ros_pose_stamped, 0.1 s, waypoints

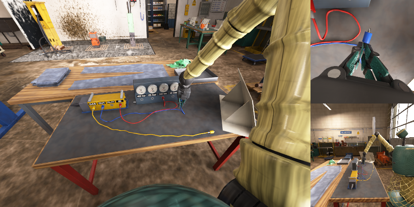R 661 -422 72, 13 -7 -99, -49 -87 0, 7. Base. Head -20 41. Camera 130 -30 617, 71 -26 -65, -34 -94 0
pose: {position: {x: 0.6614, y: -0.4223, z: 0.0719}, orientation: {x: 0.965, y: -0.251, z: 0.071, w: 0.020}}
gripper: {position: 0.0073}
base: {forward: 0.0000, left: 0.0000, turn_left: 0.000}
head: {pan: -0.346, tilt: 0.708}

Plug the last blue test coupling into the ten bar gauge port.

pose: {position: {x: 0.6848, y: -0.4169, z: 0.0606}, orientation: {x: 0.987, y: -0.140, z: 0.078, w: 0.010}}
gripper: {position: 0.0000}
head: {pan: -0.341, tilt: 0.708}
